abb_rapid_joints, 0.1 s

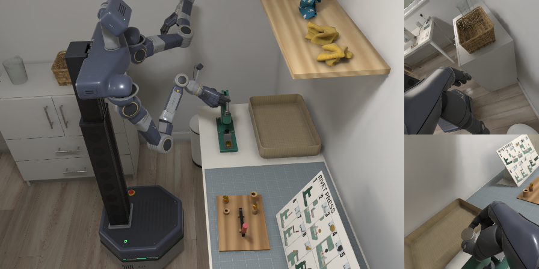R joints -30 28 -25 102 -44 -93 118, 515 42 252, 71 42 -57, 51 -86 0, 14, tips 15 26 124, 15 65 125, 7 45 63, -10 43 56, -22 41 51. L joints 39 87 65 44 -104 -108 102, 254 696 287, 5 13 -99, 98 17 7, 96, tips 15 12 123, 21 -106 124, 4 -106 125, -13 -107 122, -28 -104 102. Torso joints 620. Base. Camera 360 -1492 1359, 2 76 -65, 100 -5 -3
T_ROB_R: MoveAbsJ [-29.6,28.0,-25.1,101.5,-44.1,-93.2,117.7], vmax, fine, tool0;
T_ROB_R: g_MoveTo 13.6;
T_ROB_R: Set_thumb [15.4,26.5,124.4];
T_ROB_R: Set_index [14.9,65.4,125.4];
T_ROB_R: Set_middle [6.8,44.8,62.7];
T_ROB_R: Set_ring [-10.1,43.4,55.7];
T_ROB_R: Set_little [-21.7,41.4,50.9];
T_ROB_L: MoveAbsJ [39.3,87.4,65.1,44.0,-104.3,-107.9,102.1], vmax, fine, tool0;
T_ROB_L: g_MoveTo 96.0;
T_ROB_L: Set_thumb [15.0,12.1,123.0];
T_ROB_L: Set_index [21.1,-105.7,124.2];
T_ROB_L: Set_middle [4.0,-106.3,125.3];
T_ROB_L: Set_ring [-12.6,-106.9,121.6];
T_ROB_L: Set_little [-28.2,-104.4,102.2];
Set_torso [620.3];
Set_base [0.0,0.0,0.0];

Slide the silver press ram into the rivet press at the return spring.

T_ROB_R: MoveAbsJ [-29.6,27.9,-25.1,101.5,-44.2,-93.1,117.8], vmax, fine, tool0;
T_ROB_R: g_MoveTo 0.0;
T_ROB_R: Set_thumb [17.4,47.5,118.4];
T_ROB_R: Set_index [18.3,45.0,118.6];
T_ROB_R: Set_ring [-10.2,43.7,55.4];
T_ROB_R: Set_little [-21.0,40.5,51.8];
Set_base [0.0,-0.1,0.0];
